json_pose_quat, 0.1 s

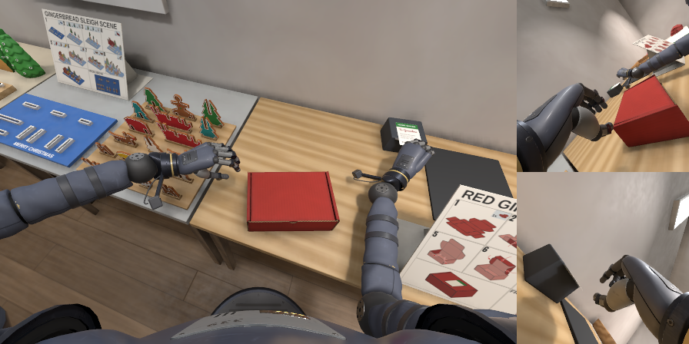R 573 -511 908, 45 -81 -38, 53 -10 84, 12, tips 15 27 125, 15 66 125, 6 44 74, -10 40 66, -22 39 59. L 468 79 947, 18 -64 -74, -20 72 -67, 30, tips 15 -24 125, 21 -69 125, 4 -69 125, -13 -70 121, -28 -72 109. Base. Head 0 56. Camera 122 0 1450, 57 0 -82, 0 -100 0
{"right": {"position": [0.573, -0.511, 0.908], "rotation": [0.556, 0.742, 0.373, 0.021], "gripper": 0.012, "thumb": [0.015, 0.027, 0.125], "index": [0.015, 0.066, 0.125], "middle": [0.006, 0.044, 0.074], "ring": [-0.010, 0.040, 0.066], "little": [-0.022, 0.039, 0.059]}, "left": {"position": [0.468, 0.079, 0.947], "rotation": [0.049, -0.126, 0.925, -0.354], "gripper": 0.030, "thumb": [0.015, -0.024, 0.125], "index": [0.021, -0.069, 0.125], "middle": [0.004, -0.069, 0.125], "ring": [-0.013, -0.070, 0.121], "little": [-0.028, -0.072, 0.109]}, "base": [0.000, 0.000, 0.000], "head": [0.000, 0.969]}

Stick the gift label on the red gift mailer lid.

{"right": {"position": [0.579, -0.512, 0.903], "rotation": [0.549, 0.745, 0.378, 0.016], "gripper": 0.013, "index": [0.015, 0.067, 0.126], "middle": [0.006, 0.043, 0.074], "ring": [-0.010, 0.040, 0.065], "little": [-0.021, 0.039, 0.059]}, "left": {"index": [0.021, -0.070, 0.125]}}
